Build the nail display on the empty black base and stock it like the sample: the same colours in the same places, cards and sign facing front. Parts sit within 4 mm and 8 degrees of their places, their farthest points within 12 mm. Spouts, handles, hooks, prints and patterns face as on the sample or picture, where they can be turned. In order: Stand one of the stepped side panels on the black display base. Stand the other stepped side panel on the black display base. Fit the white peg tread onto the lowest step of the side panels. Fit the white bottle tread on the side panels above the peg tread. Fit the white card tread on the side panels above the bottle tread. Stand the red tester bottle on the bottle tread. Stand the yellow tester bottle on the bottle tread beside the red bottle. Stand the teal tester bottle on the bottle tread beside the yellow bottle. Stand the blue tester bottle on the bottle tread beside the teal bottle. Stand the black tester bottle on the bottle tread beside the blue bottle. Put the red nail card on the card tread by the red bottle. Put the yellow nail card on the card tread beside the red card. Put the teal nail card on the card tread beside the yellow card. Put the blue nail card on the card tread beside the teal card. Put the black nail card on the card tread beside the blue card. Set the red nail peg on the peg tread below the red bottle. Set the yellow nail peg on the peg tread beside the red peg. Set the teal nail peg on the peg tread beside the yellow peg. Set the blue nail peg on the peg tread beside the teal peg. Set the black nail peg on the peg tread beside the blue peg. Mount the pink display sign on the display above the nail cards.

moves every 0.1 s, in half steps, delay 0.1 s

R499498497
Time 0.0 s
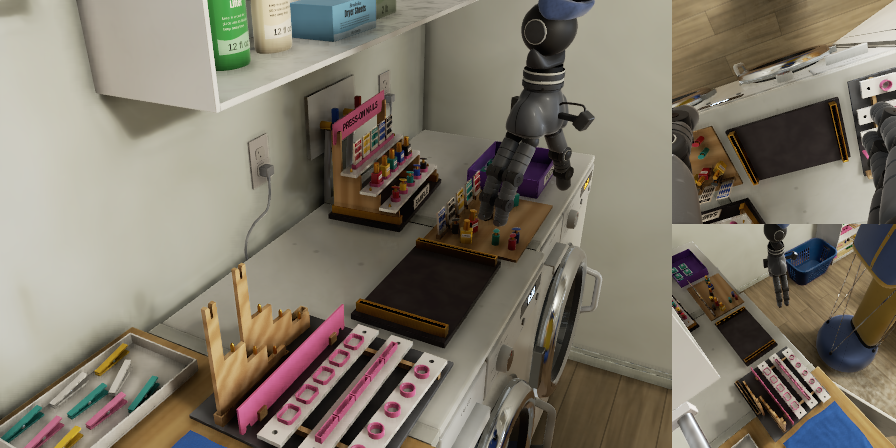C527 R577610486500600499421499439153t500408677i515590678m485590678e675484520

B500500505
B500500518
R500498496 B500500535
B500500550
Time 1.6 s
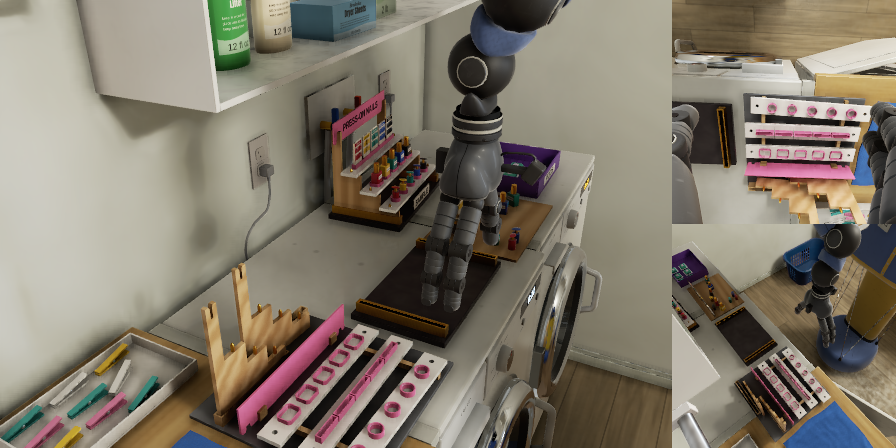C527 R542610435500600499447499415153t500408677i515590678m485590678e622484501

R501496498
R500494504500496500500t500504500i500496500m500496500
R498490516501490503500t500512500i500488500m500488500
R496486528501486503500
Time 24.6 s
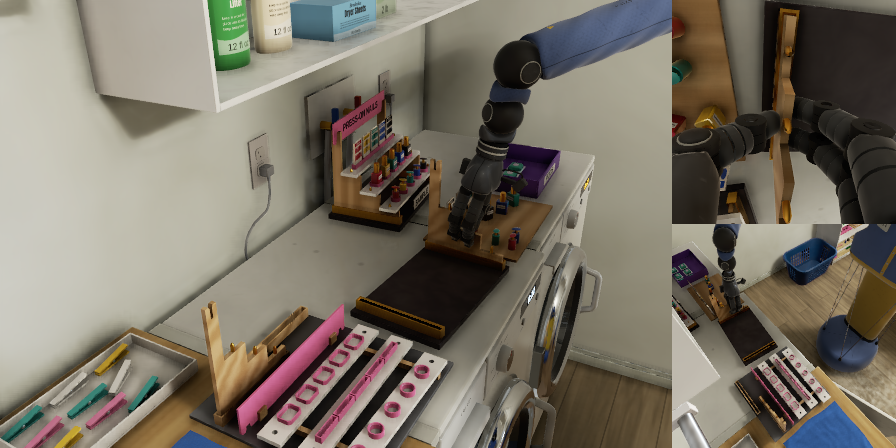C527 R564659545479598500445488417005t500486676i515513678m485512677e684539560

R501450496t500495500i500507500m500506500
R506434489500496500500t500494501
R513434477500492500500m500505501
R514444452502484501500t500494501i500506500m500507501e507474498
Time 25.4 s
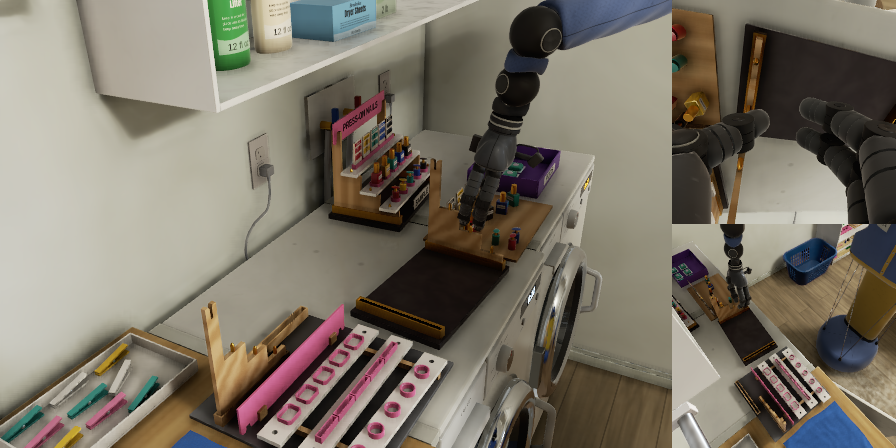C527 R565642531478597498460489409027t500474677i515524678m485523678e685530559

R425496398502460501500e407496470
R416498405502460501500e401498463
R410496409501460503500e399496456
R406498414501460503500e398500452
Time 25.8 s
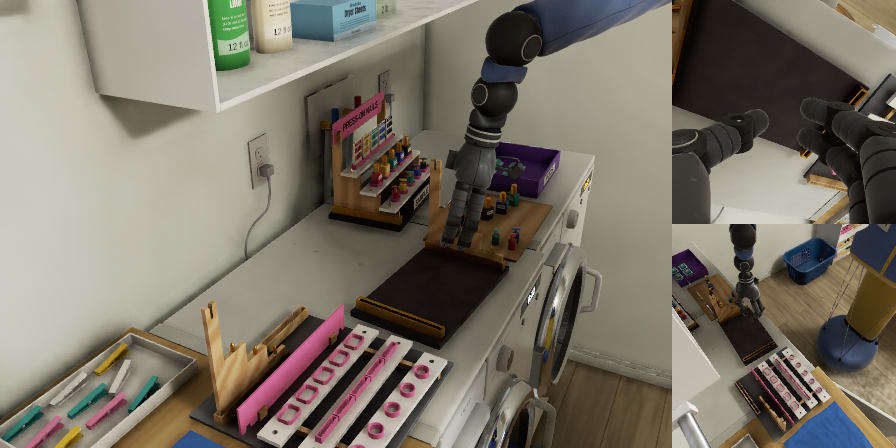C527 R549641509479598493489491401028t500474676i515524678m485525678e665527552

R404500418501460503500e400504448
R402502419501462503500e400504442
R401504421500462504500e398506435
R398504424500460504500e400506429
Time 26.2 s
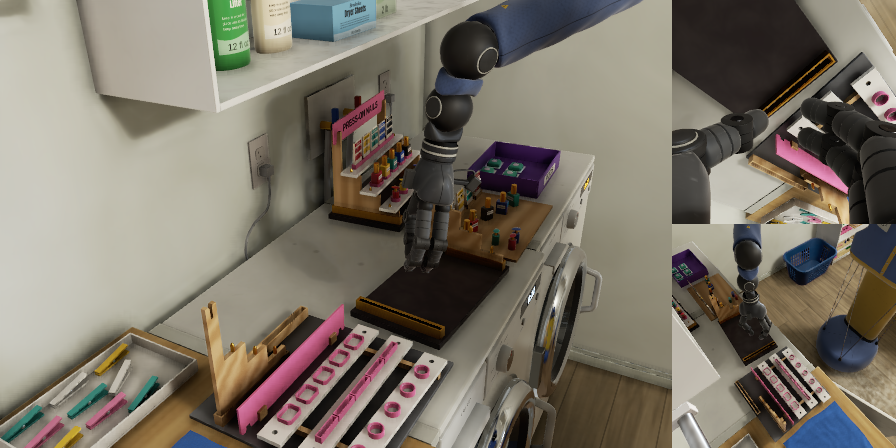C527 R526641490481597487521491403028t500474676i515524678m485525678e638526537

R397504426500460504500e400508423
R397504428500460504500e403514417
R397504428500460504500e403514409
R396506430500462504500e403514398
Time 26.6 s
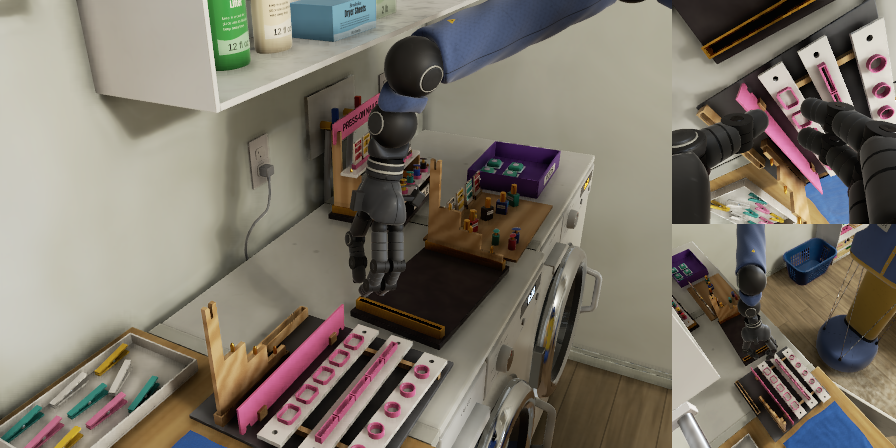C527 R504643475484597481550492414028t500474676i515524678m485525678e617528519

R396506430500462504500
R395506432500462504500
R398506437500462504500e408554373
R409504445500468504500e420566377
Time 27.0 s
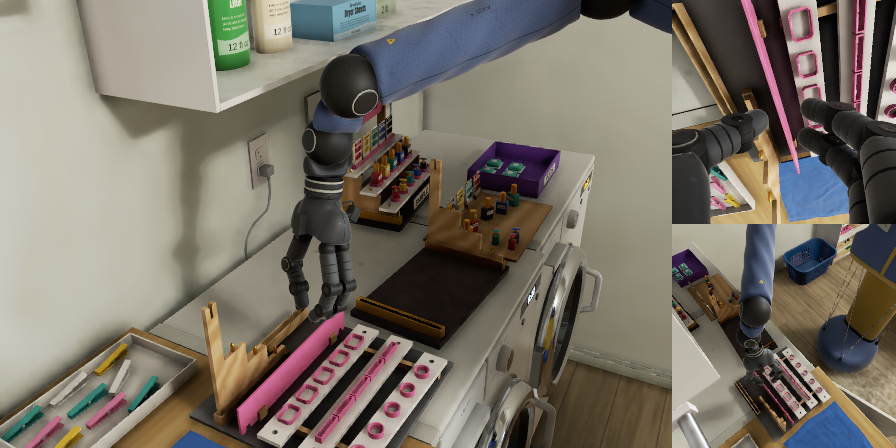C527 R484645462487597477570492429028t500474676i515524678m485525678e601530501

R426508452501472503500e429558374
R438506460501478503500
R452510468501484503500
R467514479501490503500
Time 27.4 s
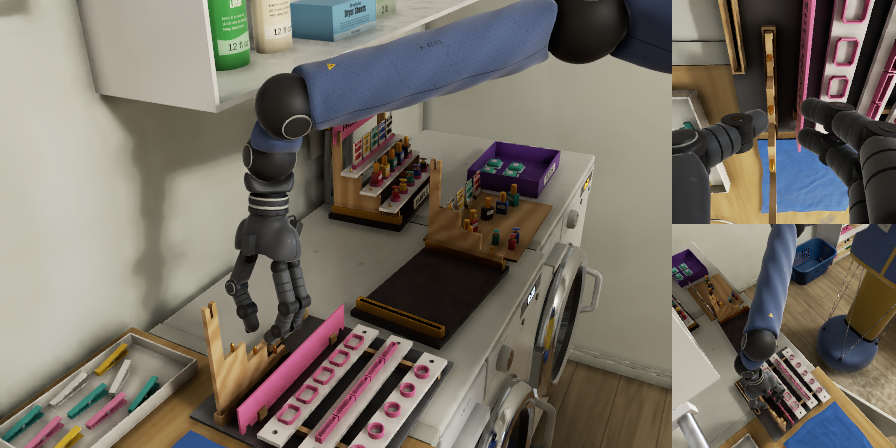C527 R466647451492596474585493447028t500474676i515524678m485525678e584542469

R487524489501494503500
R499526497
R504520501
R504508500
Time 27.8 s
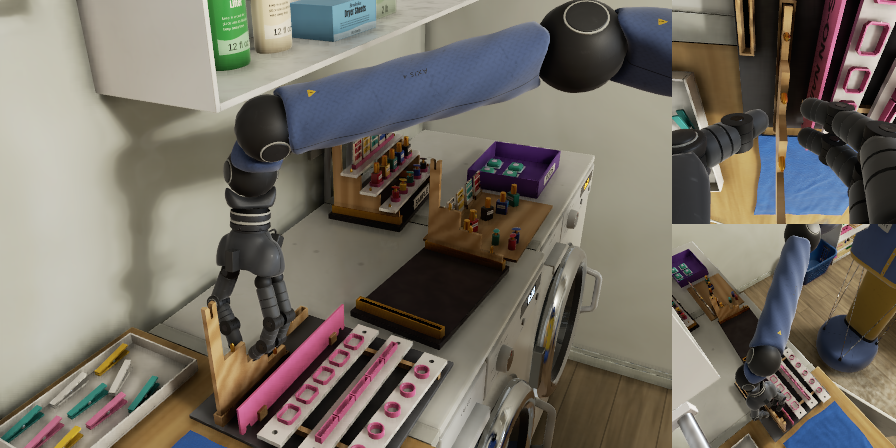C527 R462652449492596474587494451028t500474676i515524678m485525678e582546464

R505502498
hold
hold
hold
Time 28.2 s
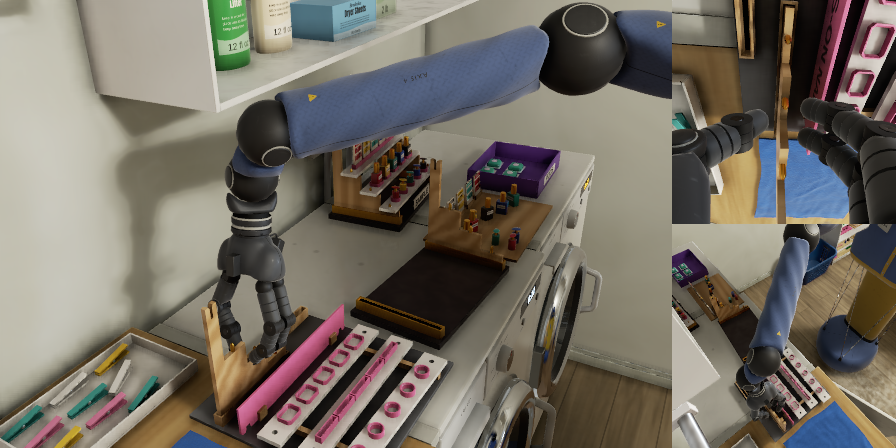C527 R462652449491596474587494451028t500474676i515524678m485525678e582547465

hold
R506500500
R508500501
hold
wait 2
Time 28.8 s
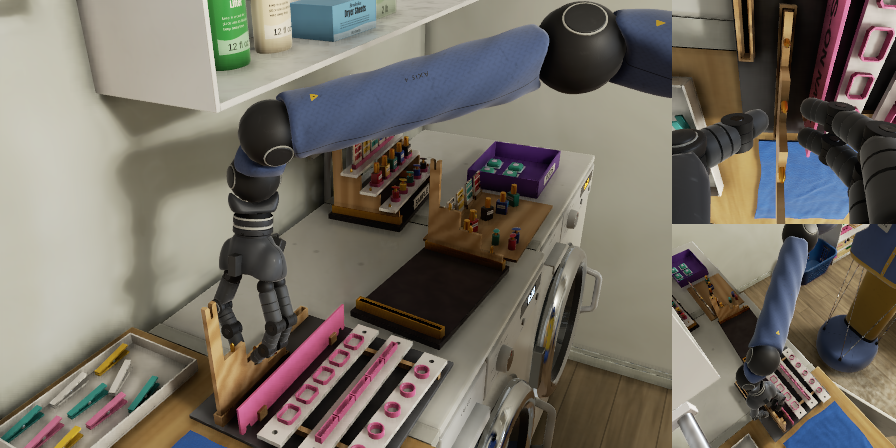C527 R463653450491596474587494450028t500474676i515524678m485525678e583546466

R503506497502500501500t500501500i500499500
R503514497501502503500t500506499i500495499m500496499
R503520497t500503500i500496500m500497500
R503520497t500506498i500494498m500495498
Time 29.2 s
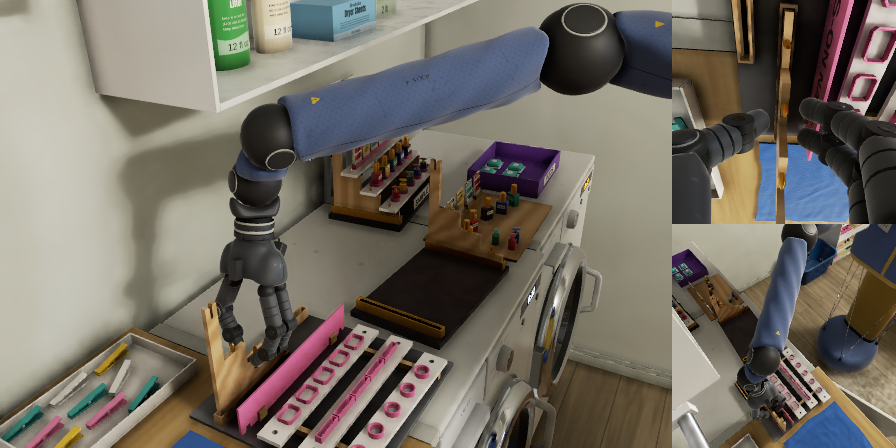C527 R463655450490596474586495450022t500478676i515521678m485522678e583548467

R503520497t500514495i500488496m500488497
R503516497t500501500i500499500m500499500
R503510497t500505499i500496499m500496499
Rt500493503i500505502m500500502
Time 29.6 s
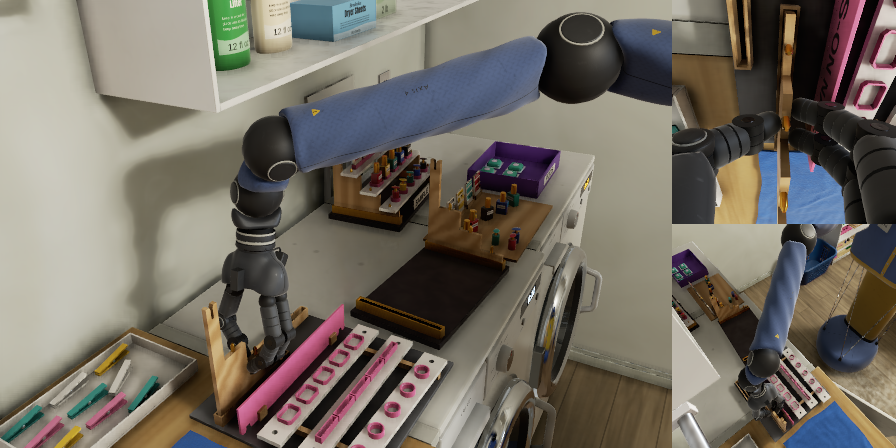C527 R462659449490596474586495450011t500483674i515516677m485517676e583550467

R504500500
R504500500t500495502
R503502497i500502501m500497501
Rm500496501
